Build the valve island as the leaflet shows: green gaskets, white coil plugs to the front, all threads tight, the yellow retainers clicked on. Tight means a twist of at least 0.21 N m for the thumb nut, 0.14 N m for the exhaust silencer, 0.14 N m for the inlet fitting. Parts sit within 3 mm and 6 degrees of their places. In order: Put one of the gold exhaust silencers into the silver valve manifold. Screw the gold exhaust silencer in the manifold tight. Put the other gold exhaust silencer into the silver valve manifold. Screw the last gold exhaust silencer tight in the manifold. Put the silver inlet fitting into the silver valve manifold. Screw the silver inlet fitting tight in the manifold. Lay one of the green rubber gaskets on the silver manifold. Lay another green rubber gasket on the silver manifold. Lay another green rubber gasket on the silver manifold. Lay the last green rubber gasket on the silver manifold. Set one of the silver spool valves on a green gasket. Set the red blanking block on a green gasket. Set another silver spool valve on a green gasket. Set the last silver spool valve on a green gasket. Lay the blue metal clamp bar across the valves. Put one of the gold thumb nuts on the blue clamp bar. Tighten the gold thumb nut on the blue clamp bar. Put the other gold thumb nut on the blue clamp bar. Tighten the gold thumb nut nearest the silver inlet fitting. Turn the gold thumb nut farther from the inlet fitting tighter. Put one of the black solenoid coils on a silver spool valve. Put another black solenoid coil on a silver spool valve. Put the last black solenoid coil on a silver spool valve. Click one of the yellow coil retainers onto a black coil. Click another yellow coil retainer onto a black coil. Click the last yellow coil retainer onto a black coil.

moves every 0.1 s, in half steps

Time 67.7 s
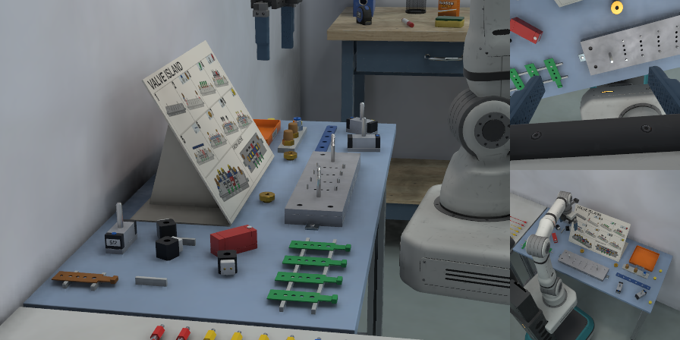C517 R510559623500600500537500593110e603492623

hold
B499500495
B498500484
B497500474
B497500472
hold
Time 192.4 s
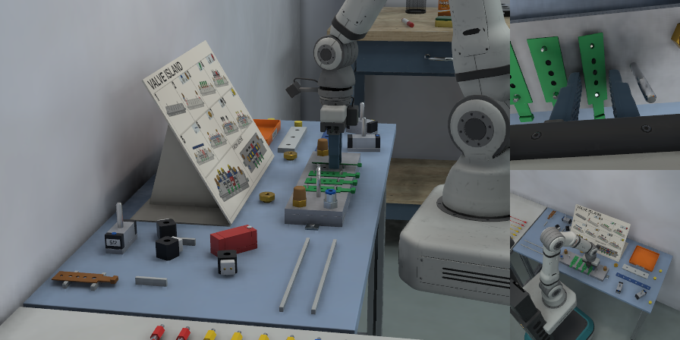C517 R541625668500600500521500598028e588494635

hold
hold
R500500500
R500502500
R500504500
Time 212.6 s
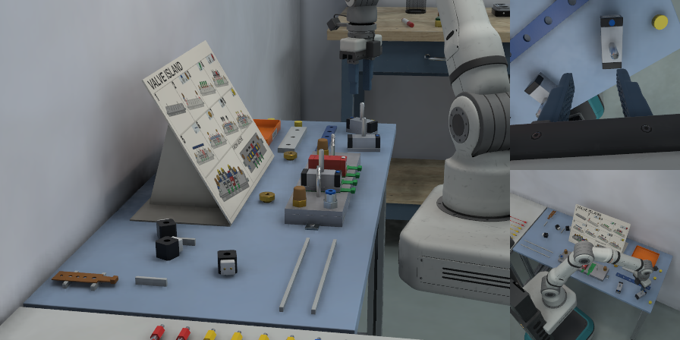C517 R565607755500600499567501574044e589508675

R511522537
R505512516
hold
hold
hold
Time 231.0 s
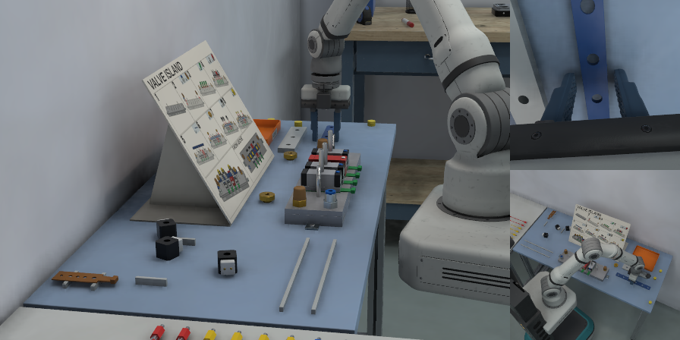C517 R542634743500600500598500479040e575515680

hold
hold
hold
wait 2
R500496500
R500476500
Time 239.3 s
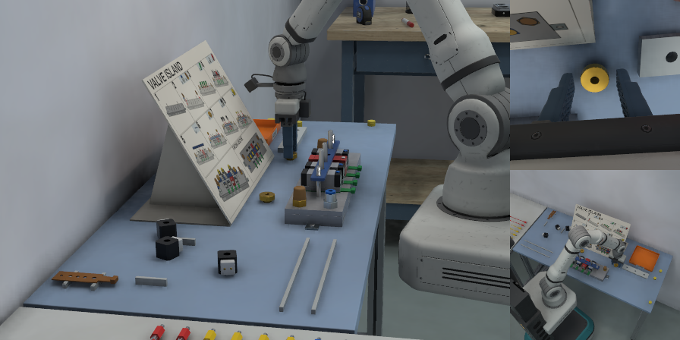C517 R520631708500600500521500598044e566508661

R500510500
R500506500500500500460
R500502500500500500460
R500500500500500500460
R500500500500500500460
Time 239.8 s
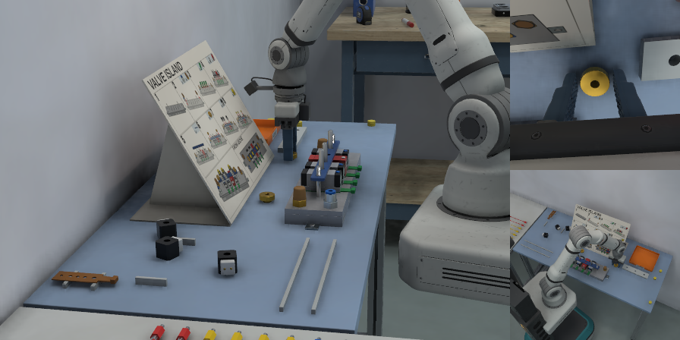C517 R520633708500600500521500598032e566508662

R500500500500500500467
hold
R500496500
R502476499
R502450499500498500500
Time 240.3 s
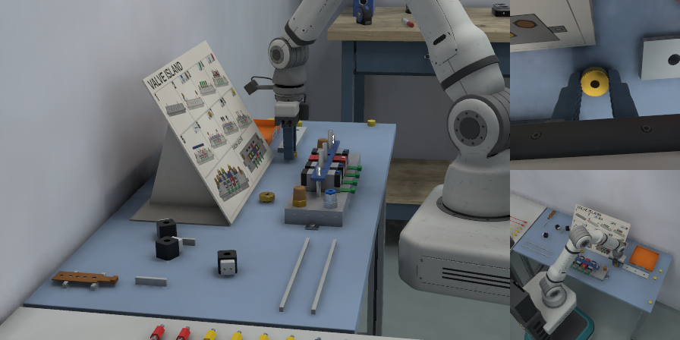C517 R520631708500600500521500598027e566508661

R505420494501486502500
R509406488500468500500
R516410475500446500500
R521426469500430500500
R525444463500420500500
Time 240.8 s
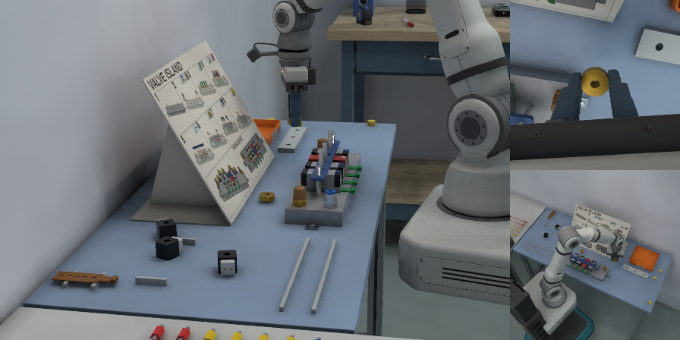C517 R523611704500600500487500599027e577500650

R525458466499418498500
R525472466499418498500
R525478466500418500500
R525482463500418500500
R525484463500416500500
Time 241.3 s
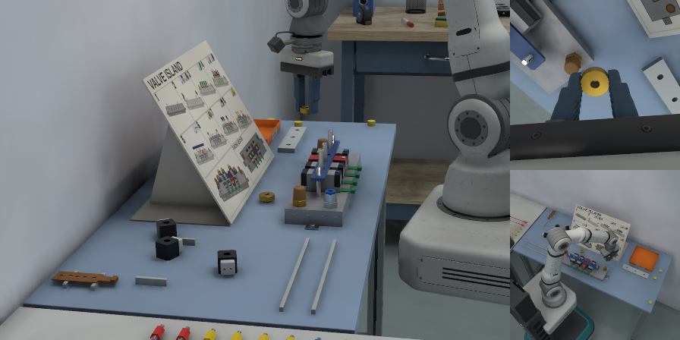C517 R529603695500600500424500565027e586495641

R525490466499416498500
R526492465499418498500
R525494463500418500500
R523496465500418500500
R525498466500420500500
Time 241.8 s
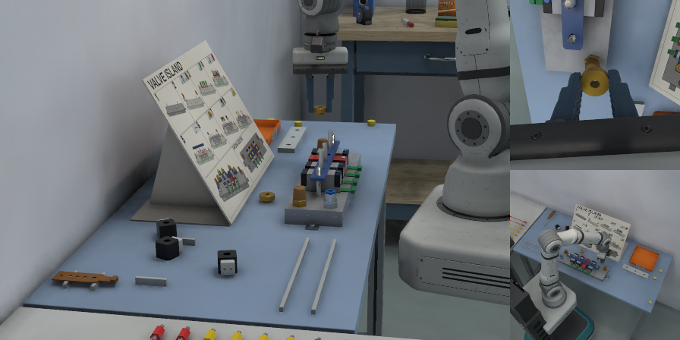C517 R535601686500600501400500498027e593493633

R523500467499424498500
R521502471498432501500
R517508477498442501500
R512518483500458500500
R508524487500472500500
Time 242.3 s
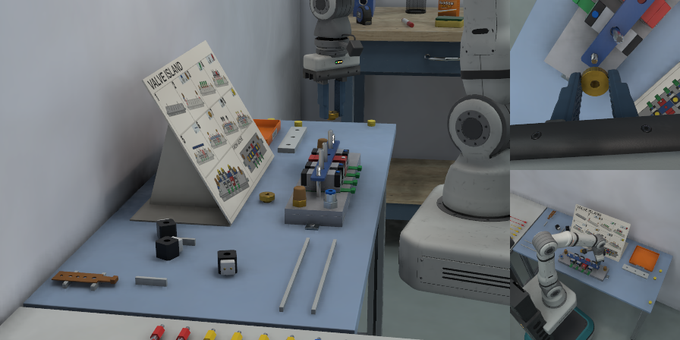C517 R540603680500600500416500446027e598492629

R504518492
R502508499500496500500
hold
hold
hold
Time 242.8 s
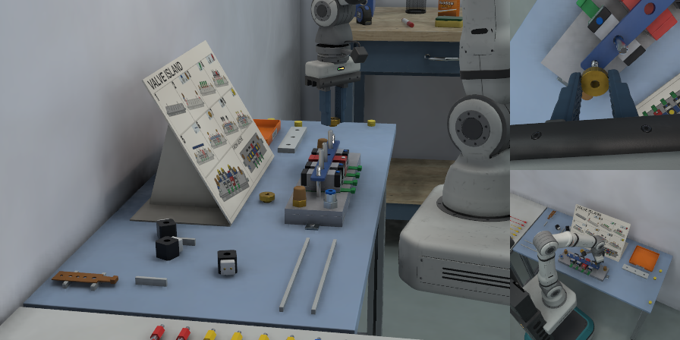C517 R541606679500600500419500441027e597492630

R502508499
R502516499
R500518500
R500514500
R500510500
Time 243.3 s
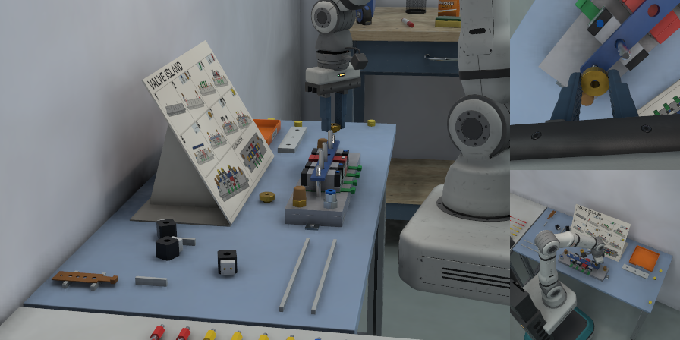C517 R541609679500600500419500441027e596492631

R500508500
R500508500
R500510500
R500512500
R500514500
